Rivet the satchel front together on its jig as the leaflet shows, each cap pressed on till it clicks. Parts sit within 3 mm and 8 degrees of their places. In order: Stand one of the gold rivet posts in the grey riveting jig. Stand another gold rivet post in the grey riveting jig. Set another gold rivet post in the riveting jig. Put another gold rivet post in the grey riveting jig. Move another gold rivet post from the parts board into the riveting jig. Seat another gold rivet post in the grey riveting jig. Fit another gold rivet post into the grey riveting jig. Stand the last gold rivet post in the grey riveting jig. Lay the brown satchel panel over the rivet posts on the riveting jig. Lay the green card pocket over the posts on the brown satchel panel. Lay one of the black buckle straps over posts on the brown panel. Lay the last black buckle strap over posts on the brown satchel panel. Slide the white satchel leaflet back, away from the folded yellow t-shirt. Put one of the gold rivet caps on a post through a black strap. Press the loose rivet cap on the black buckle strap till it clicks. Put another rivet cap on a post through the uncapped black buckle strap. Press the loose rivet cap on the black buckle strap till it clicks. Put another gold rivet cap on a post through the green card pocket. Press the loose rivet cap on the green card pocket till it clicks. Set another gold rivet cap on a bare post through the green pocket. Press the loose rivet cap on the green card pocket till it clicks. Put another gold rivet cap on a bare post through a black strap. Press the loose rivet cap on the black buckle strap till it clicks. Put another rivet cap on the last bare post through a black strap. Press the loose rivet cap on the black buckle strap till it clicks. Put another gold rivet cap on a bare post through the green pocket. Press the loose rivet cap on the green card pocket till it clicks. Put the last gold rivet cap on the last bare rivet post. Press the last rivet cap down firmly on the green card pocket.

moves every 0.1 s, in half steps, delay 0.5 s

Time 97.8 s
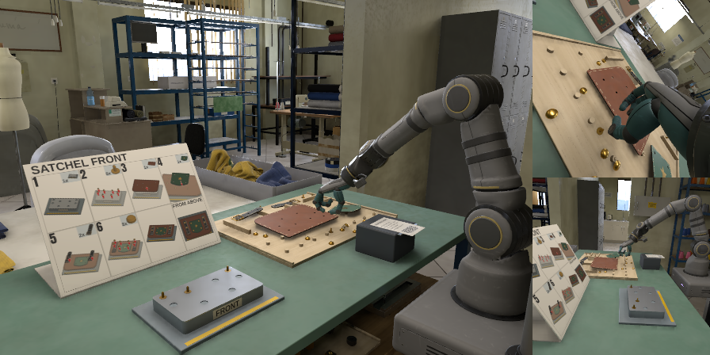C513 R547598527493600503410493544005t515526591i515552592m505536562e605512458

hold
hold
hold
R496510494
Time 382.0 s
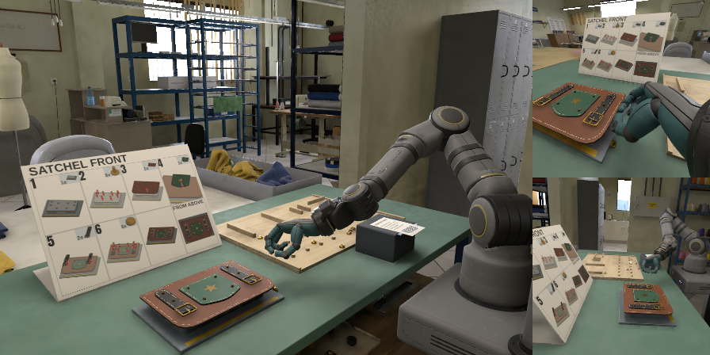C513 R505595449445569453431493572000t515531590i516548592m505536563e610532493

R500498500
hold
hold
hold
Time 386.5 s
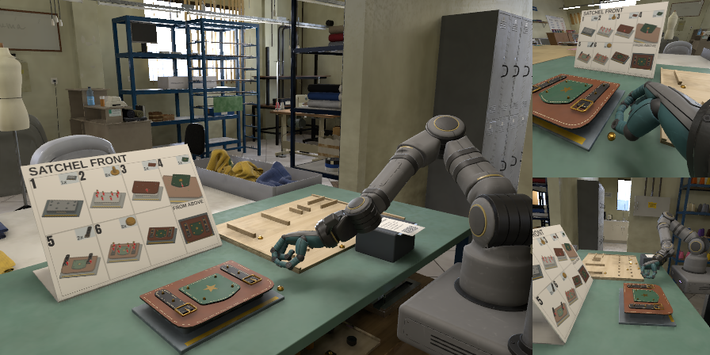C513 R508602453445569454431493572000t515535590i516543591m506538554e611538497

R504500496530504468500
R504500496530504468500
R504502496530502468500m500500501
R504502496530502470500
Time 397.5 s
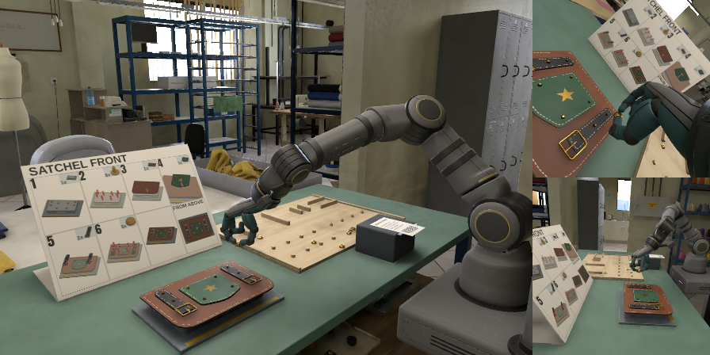C513 R485589452493600497415496553004t514526590i515549592m506537554e584525470

hold
hold
hold
hold
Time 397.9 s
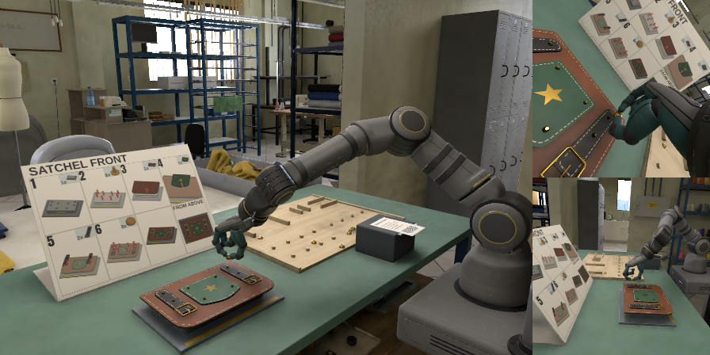C513 R481598456495600504419493559004t515527590i516549592m506537554e577531468

hold
R502506498
R500514496
R500514496
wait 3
R500500502
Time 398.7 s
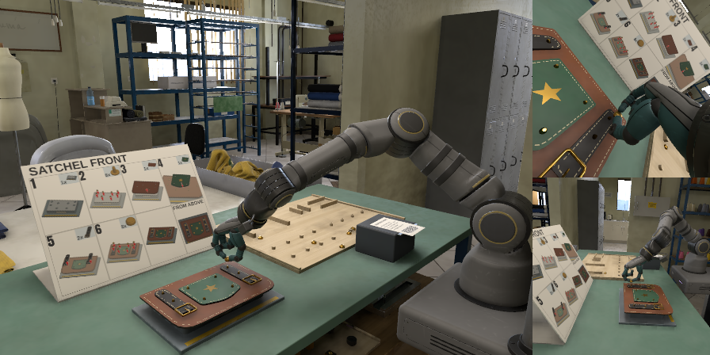C513 R480599456494600504419493559004t515527590i516549592m506537554e576531468

hold
R500502500
R502502500
R502504502
R502504502
R502504502
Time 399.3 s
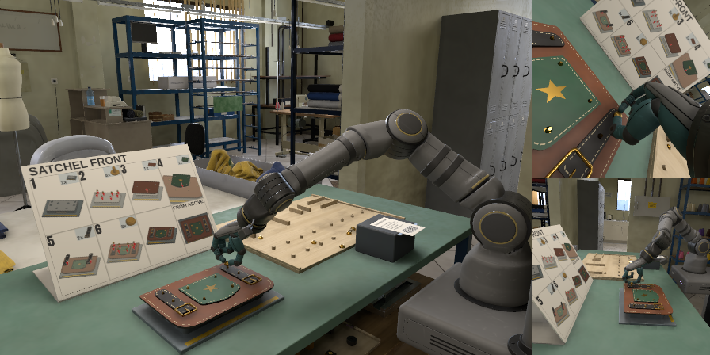C513 R480601455494600504419493559004t515527590i516549592m506537554e575532468

R502504500
hold
R500500502
hold
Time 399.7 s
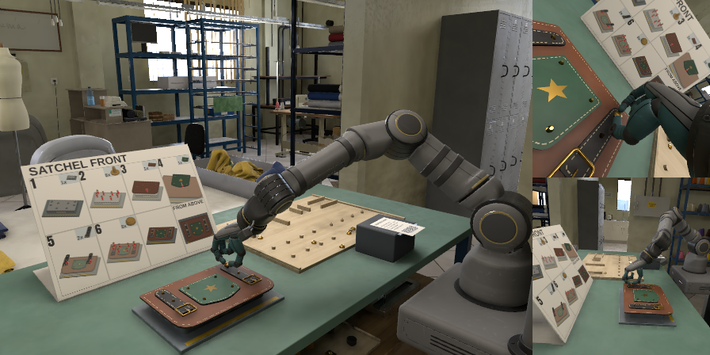C513 R480602455494600504419493558004t515527590i516549592m506537554e575532468

hold
hold
Rt500503499
Rt500501500i500499500
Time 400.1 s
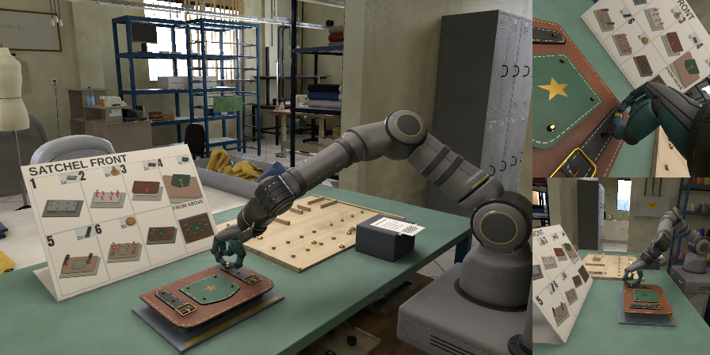C513 R480603455494600504419493558004t515527590i516549592m506537554e575532468

Rt500499500i500501500
Ri500502500
Rt500497500i500503500
Rt500498500i499504500m500500502
Rt500500501m500499505
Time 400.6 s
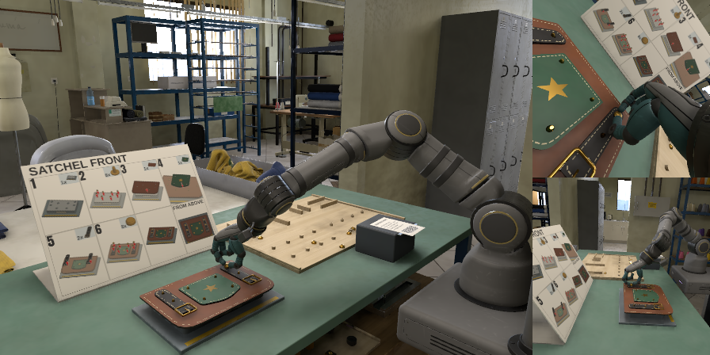C513 R480603455494600504419493558004t515526590i516549592m506537554e575533468

R502492502t500501500m500499506
R502488502m500500505
hold
Rm500500502
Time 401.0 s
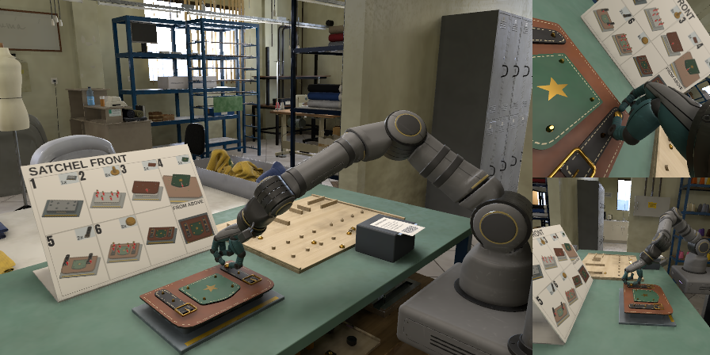C513 R480603455494600504419493558007t515525590i515551592m506537554e575533468

hold
hold
Rt500504501i501495500
hold
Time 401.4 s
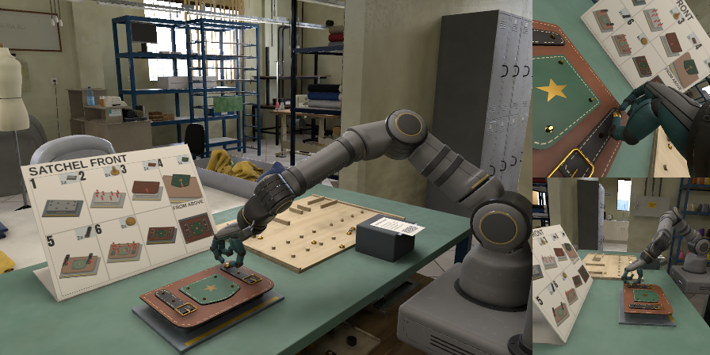C513 R480602455494600504419493559007t515525590i515553592m506536561e575532468

Rt500504500i501495500
Rt500503500
Rt500498499
Rt500502498i500496498
Rt500501500i499500500
R500502500t500502499i500498499
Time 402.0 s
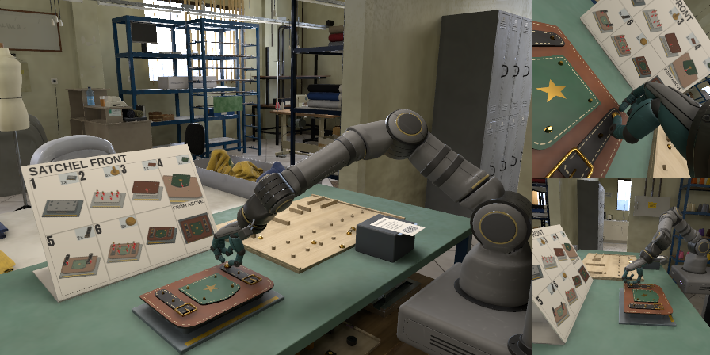C513 R480601455494600504419493559003t515528591i515550592m506536562e575532468

R500504500t500501501i500502501
R500508502
R502508502
R502512502
R502512502
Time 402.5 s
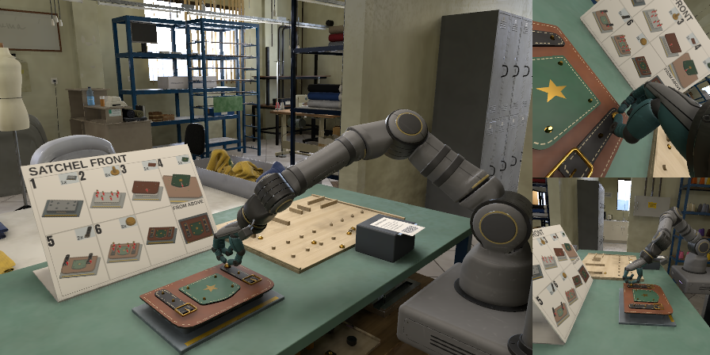C513 R480601455494600504419493558000t515530590i516546591m506536562e575532468

hold
R500512502t500499502
Ri499500500
hold
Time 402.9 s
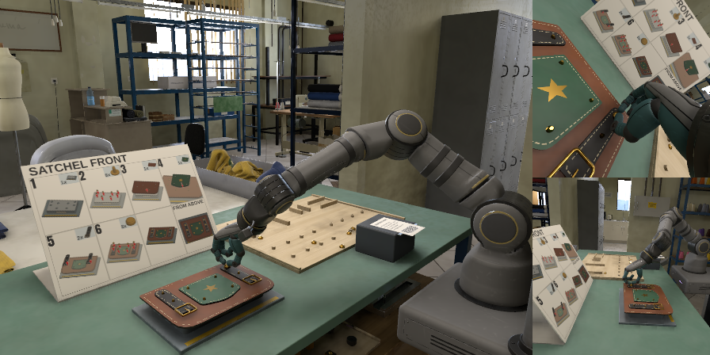C513 R480602455494600504419493558000t515532590i516547592m506536562e575532468

Rt500498502
Rt501501500i501497499
Rt501503499i501495498m500500498
R500506504t501502499i501496498
R500498502t500497501i500501500m500500499
R504482506t500490504i499508502m499500501
R511462511t499489503i498510502m499500502
R515452517m500500502
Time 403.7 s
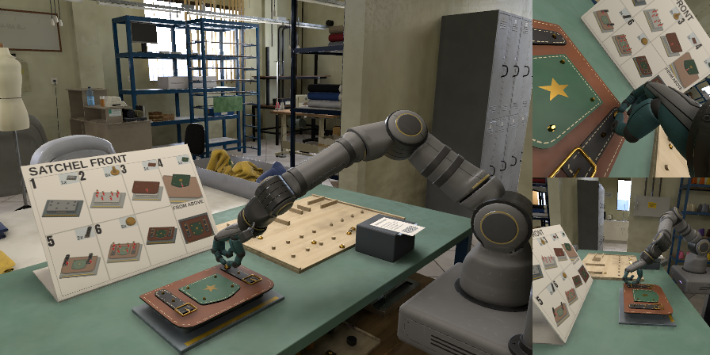C513 R480602455494600504419493558000t514532589i515548591m506536562e575532468

R515458517
R511474513
R507486508
hold
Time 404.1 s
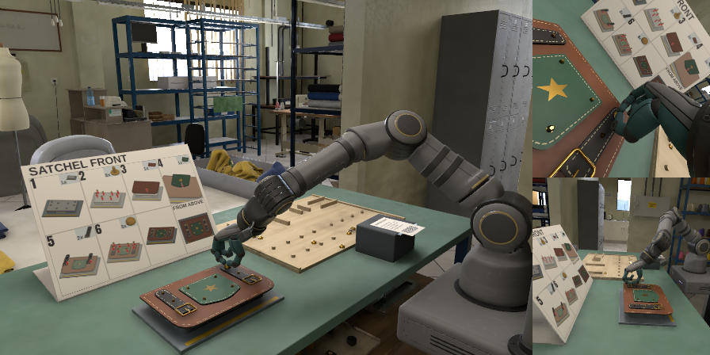C513 R480602455494600504419493558000t515530589i516549591m505536561e575532468

hold
hold
R511482507
R523462512
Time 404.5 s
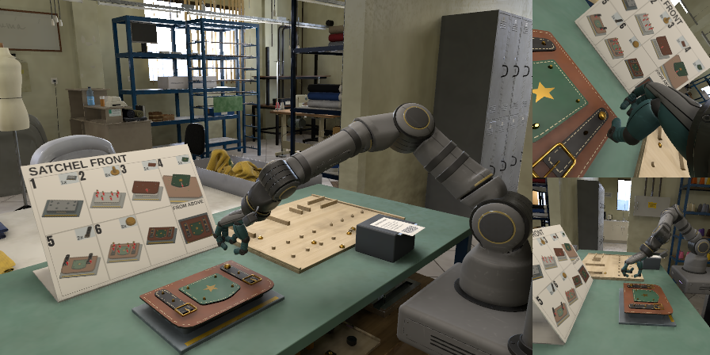C513 R482595458494600504419493558011t514523591i514556592m505536562e579528469

R538436521
R544426525
R538432523
R529450518
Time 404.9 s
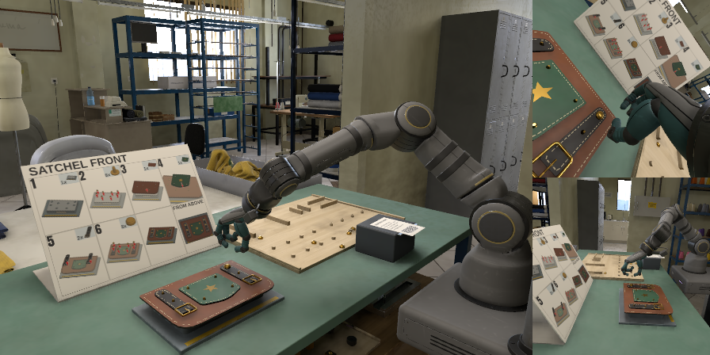C513 R483594458494600504419493559011t514523591i514556592m505536562e580528469

R517474509
hold
hold
R500498502
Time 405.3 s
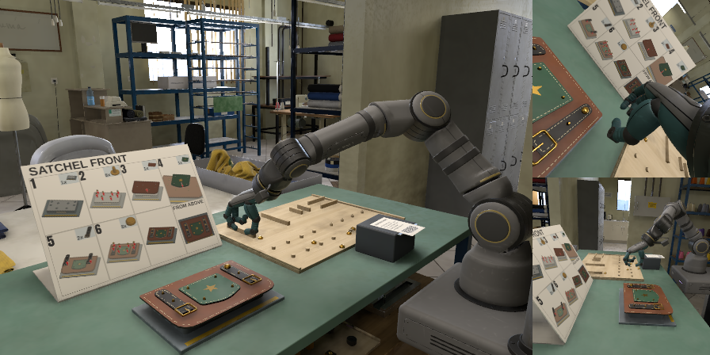C513 R489583462494600504419493558011t514523591i514556592m505536562e587523469

hold
hold
R498500502
R492500499498498506500
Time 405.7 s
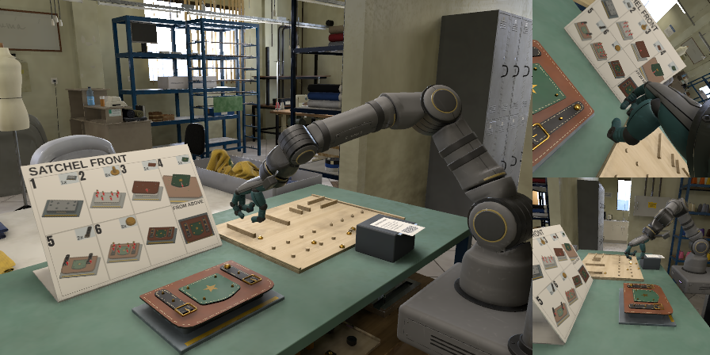C513 R492579463494600504419493558011t514523591i514556592m505536562e592519469

R482502495497494512500e500496494
R471502492493490519500e501494488
R463500489492486523500e501492482
R459498485488482529500e503490482
R456492479484478533500e504488478
R458486475481474537500e506486475
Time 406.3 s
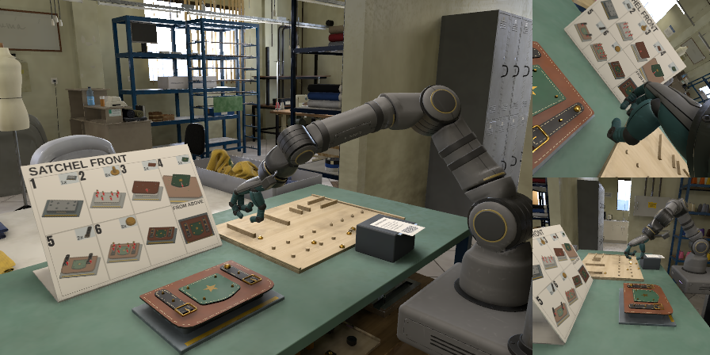C513 R491579463493600503419492558011t514523591i514556592m505536562e592519469

R464476471477468540500e508484473
R474466468475464540500e510484473
R484456475475460540500e512484475
R496446498481456539500e513488481
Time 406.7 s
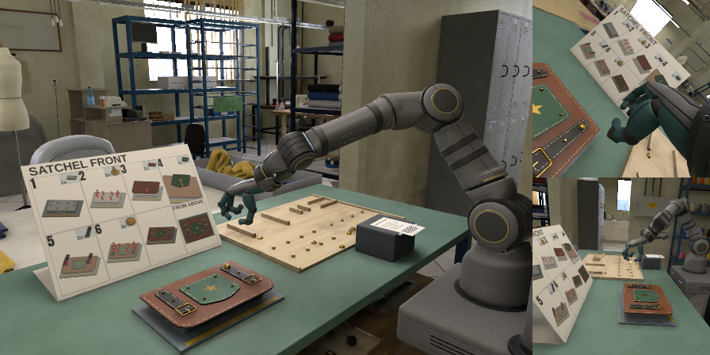C513 R483579460478598497416483551011t514523591i514556592m505536562e592518467

R511444541495452536500e512492495
R533456596514450527500e511500511
R560480640531448516500e508506528
R594510666542450499500e509510535
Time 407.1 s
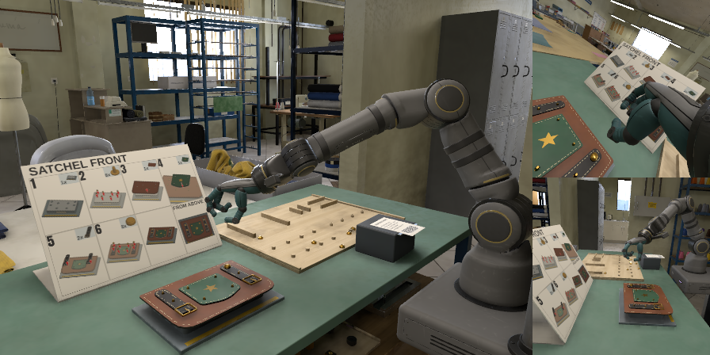C513 R476574454459588478413469538011t514523591i514556592m505536562e593516462

R627536671545452483500e509510539
R650550662540456467500e511512537
R663552645531464458500e510510533
R661548623523472454500e510510529
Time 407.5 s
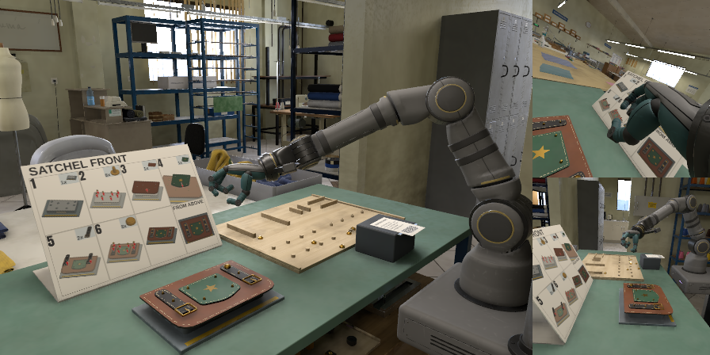C513 R479565462451579464413451512011t514523591i514556592m505536562e595514460

R647538600517478457500e510508523
R622526576511484463500e505508518
R588516550506490472500
R550508528503496482500
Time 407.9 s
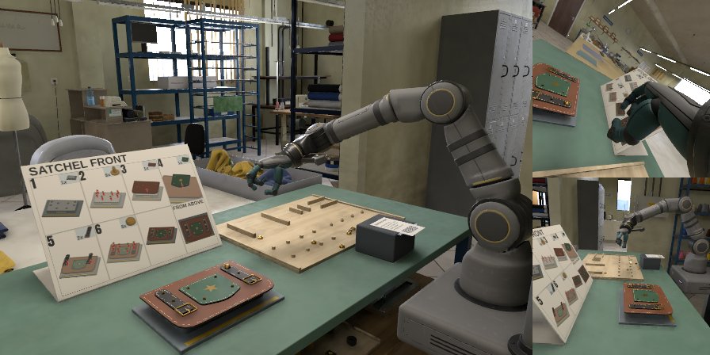C513 R501572491469591474411462475011t514523591i514556592m505536563e597515466

R521504513
hold
hold
hold
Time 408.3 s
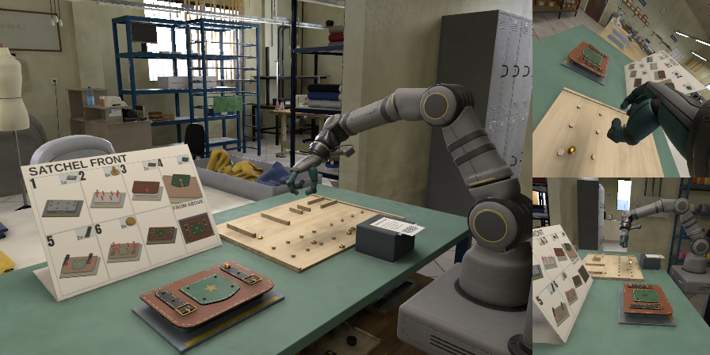C513 R527578508495598481409488461011t514522591i514556592m505536563e599517471

hold
hold
R500500500
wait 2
R500518500500496500500
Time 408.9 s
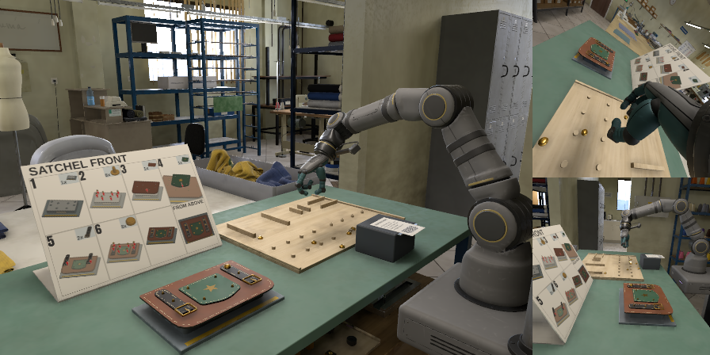C513 R532579511501598481409493460011t514523591i514556592m505536563e599517471

R500540498500492500500
R498568498500486500500
R498582500500484500500
R498590500500482500500
R498588500500482500500
R498572498500484500500
R498552500500488500500
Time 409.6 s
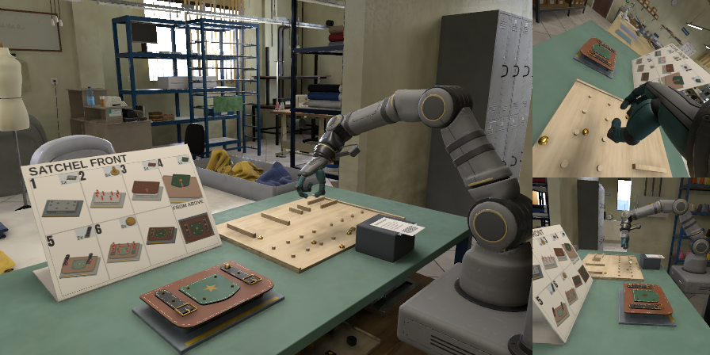C513 R532582510501598481410493458011t514523591i514556592m505536563e599518472

R500528500
hold
hold
hold
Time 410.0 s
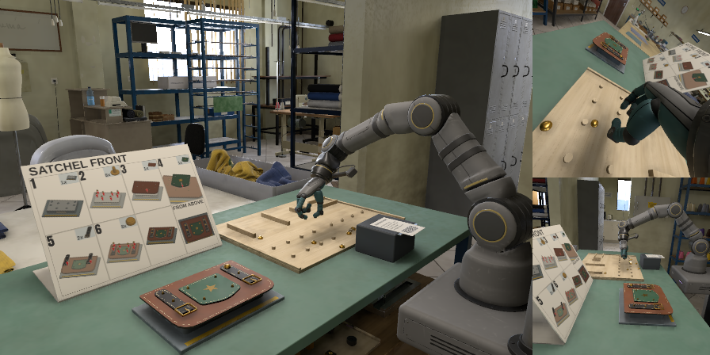C513 R531597510503598481415493449011t514523591i514556592m505536563e595523478

hold
hold
hold
R505510492
